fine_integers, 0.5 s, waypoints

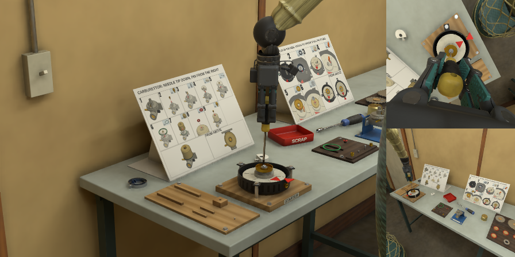R 616 -158 238, 1 0 -100, -54 84 0, 30. Camera -315 1297 809, 60 -73 -34, -77 -63 -1
61630,-15818,23764,-8803,30107,-58,3045

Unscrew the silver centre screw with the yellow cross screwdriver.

61534,-15797,22980,-11972,28990,-51,42
